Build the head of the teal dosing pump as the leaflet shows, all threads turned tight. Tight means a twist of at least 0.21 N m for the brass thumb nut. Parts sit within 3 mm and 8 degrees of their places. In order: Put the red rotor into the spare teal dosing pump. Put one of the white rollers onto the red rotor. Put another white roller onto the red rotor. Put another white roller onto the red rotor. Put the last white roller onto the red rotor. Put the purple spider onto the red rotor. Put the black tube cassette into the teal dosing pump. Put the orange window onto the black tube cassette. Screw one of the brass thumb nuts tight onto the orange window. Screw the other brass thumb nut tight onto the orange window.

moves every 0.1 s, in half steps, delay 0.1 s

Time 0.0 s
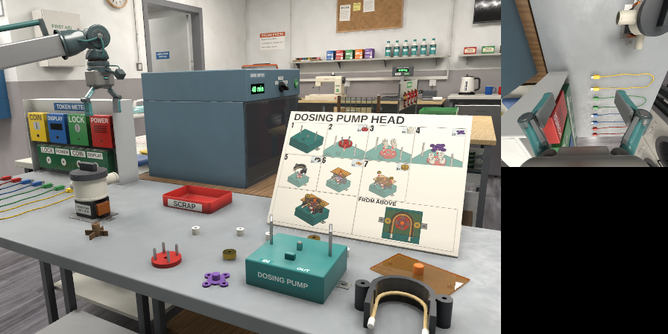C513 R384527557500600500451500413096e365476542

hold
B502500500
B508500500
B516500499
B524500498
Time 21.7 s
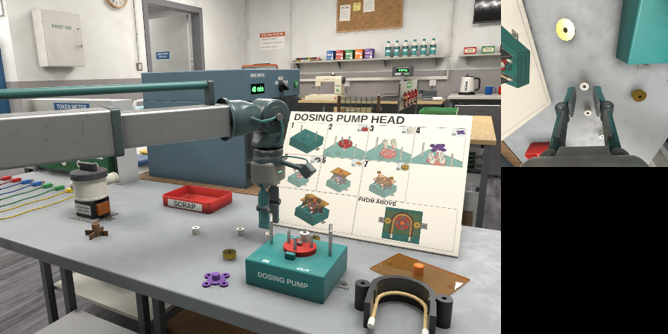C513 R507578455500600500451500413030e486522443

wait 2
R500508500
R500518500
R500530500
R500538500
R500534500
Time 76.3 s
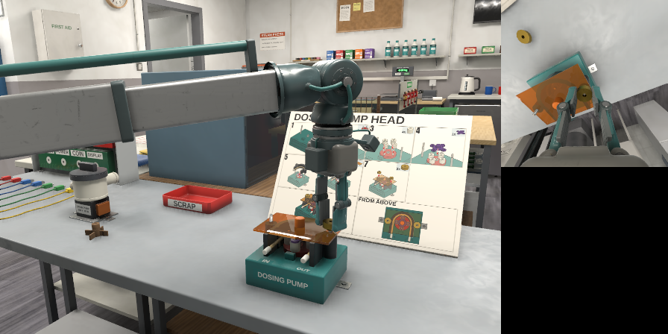C513 R532561408500600500549500413025e508506401

R500502500500666502500
R500502500500666502500
R500502500500666500500
R500502500500666500500
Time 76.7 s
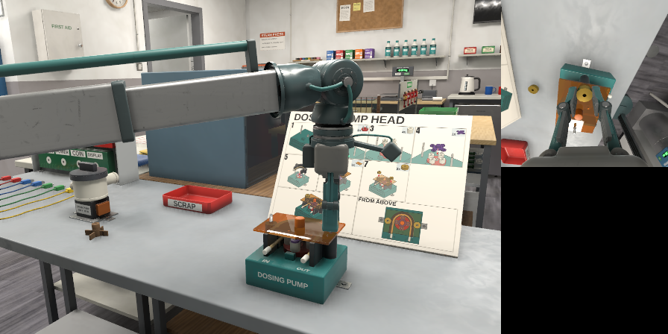C513 R532561408500600500454500411025e508506401

R500502500500666500500
R500502500500666500500
R500502500500666500500
R500502500500666500500
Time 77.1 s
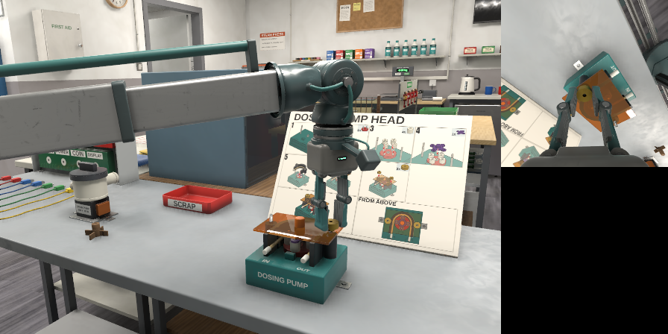C513 R532561408500600500402500480025e508506401

R500502500500666500500
R500502500500666500500
R500502500500658500510
R500502500500618500508
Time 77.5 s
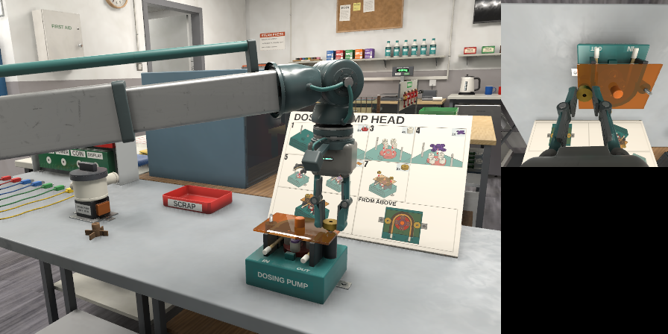C513 R532561408500600500423500564025e508506401

hold
R500500500500530500500
hold
hold
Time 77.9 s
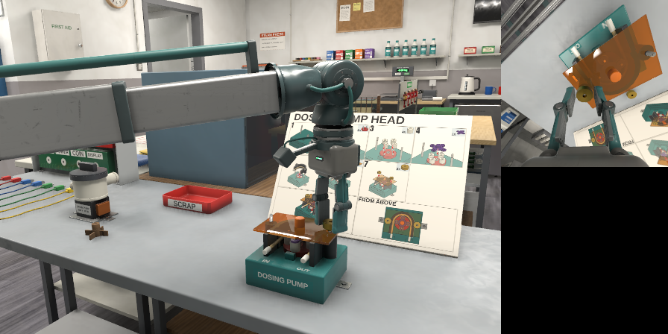C513 R532561408500600500453500588033e508507401

hold
hold
R500500500500450500500
R500500500500400500500
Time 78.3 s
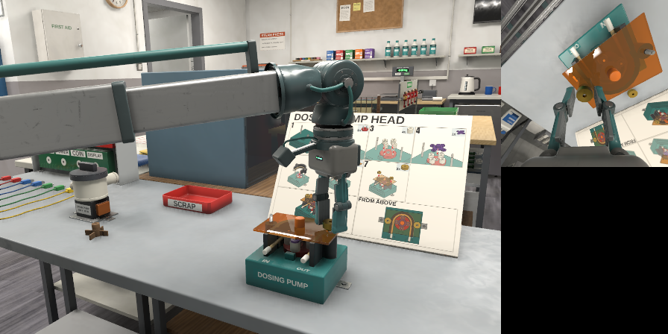C513 R532561408500600500451500587033e508507401

R500500500500360500500
R500500500500344500500
R500500500500336500500
R500500500500334500500
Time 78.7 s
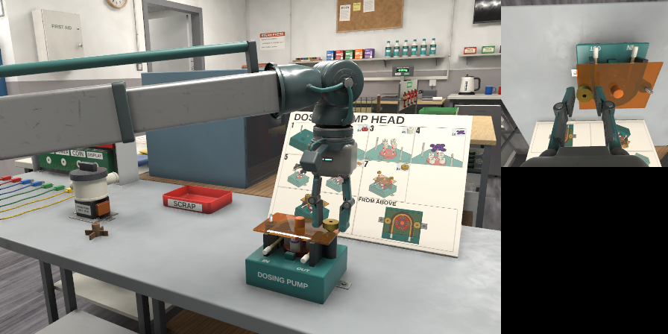C513 R532561408500600500404500527033e508507401

R500500500500334500500
R500500500500334500500
R500500500500334500500
R500500500500334500500
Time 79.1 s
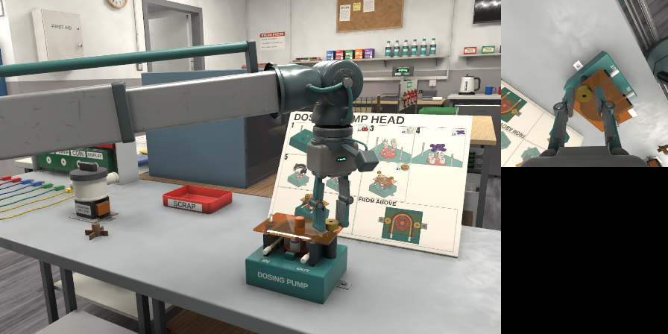C513 R532561408500600500418500442033e508507401

R500500500500334500500
R500500500500334500500
R500500500500332500500
R500500500500332500500
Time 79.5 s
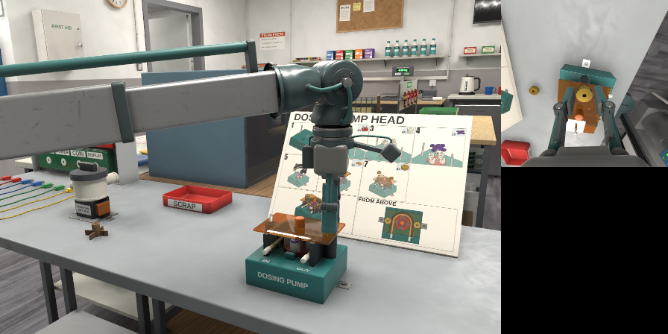C513 R532561408500600500482500402033e508507401

R500500500500334500500
R500500500500334500500
R500500500500334500500
R500500500498334500500
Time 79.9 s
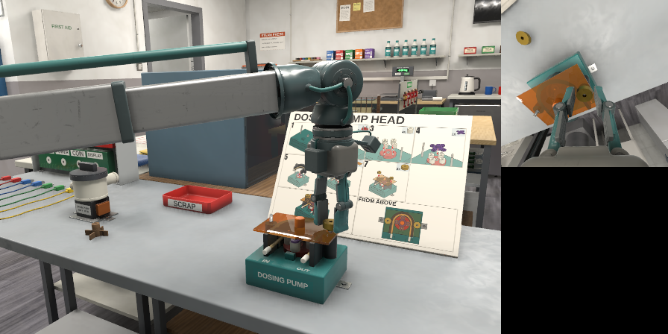C513 R532561408500600500574500433033e508507401

R500500500498334500500
R500500500500334500500
R500500500500332500500
R500500500500342500488
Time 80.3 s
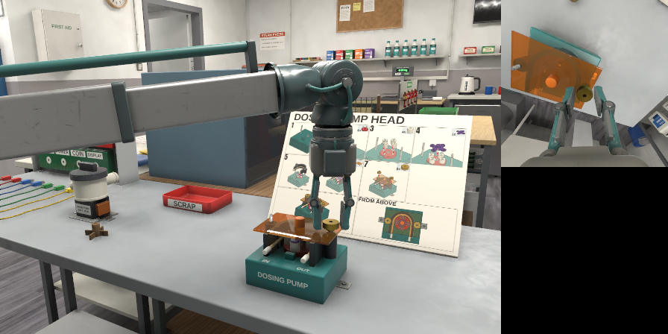C513 R532561408500600500599500515033e508507401

R500500500500382500500
hold
R500500500500470500500
hold
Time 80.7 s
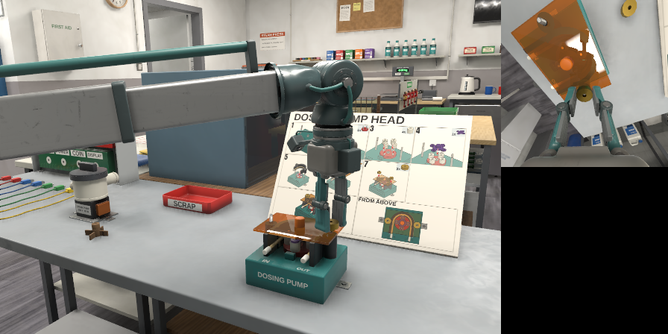C513 R532561408500600500580500560027e508507401

R500500500500496500493
R500500500500508500500
R500500500500550500500
R500500500500598500500
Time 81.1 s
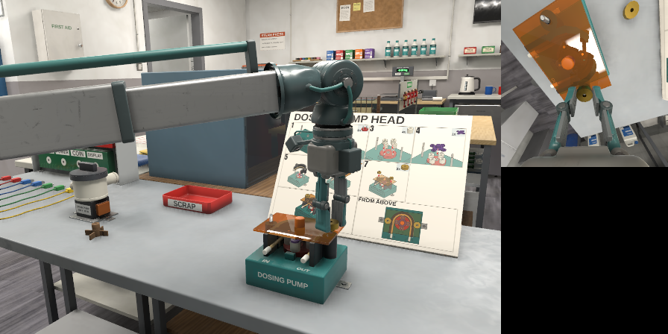C513 R532561408500600500580500561027e508507401

R500500500500636500500
R500500500500656500500
R500500500500662500500
R500500500500666500500
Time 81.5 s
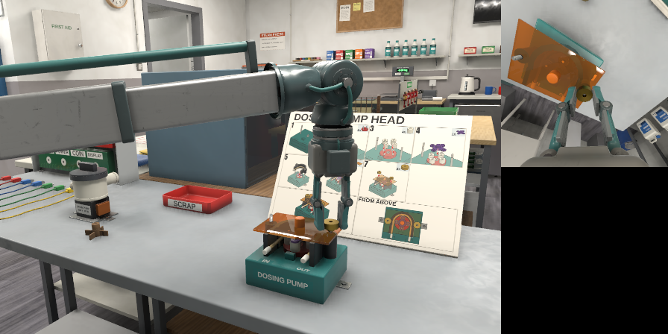C513 R532561408500600500599500485027e508507401

R500500500500666500500
R500500500500666500500
R500500500500666500500
R500500500500666500500
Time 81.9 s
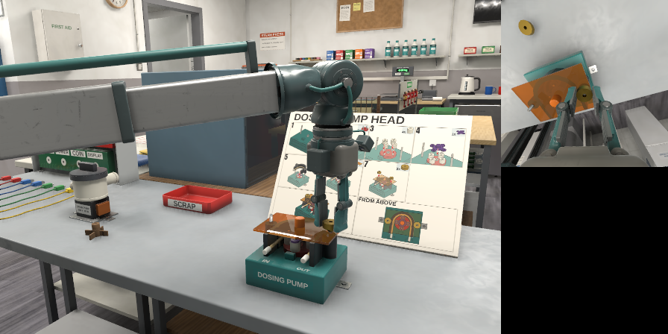C513 R532561408500600500551500414027e508507401

R500500500500668500500
R500500500500668500500
R500500500500668500500
R500500500500666500500
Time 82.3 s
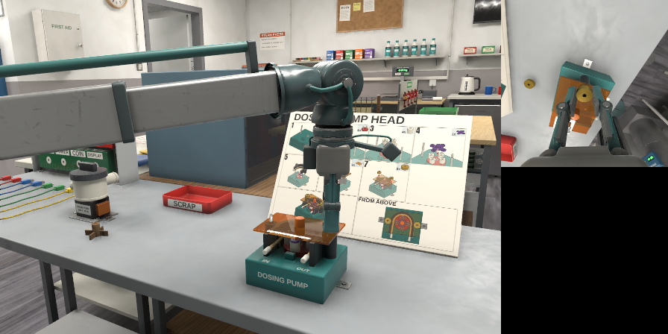C513 R532561408500600500464500407027e508507401

R500500500500666500500
R500500500500666500500
R500500500500666500500
R500500500500666500500
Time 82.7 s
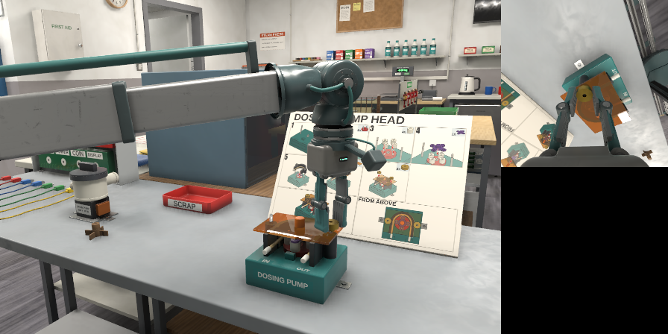C513 R532561408500600500405500469027e508507401

R500500500500666500500
R500500500500668500500
R500500500500668500500
R500500500500660500510
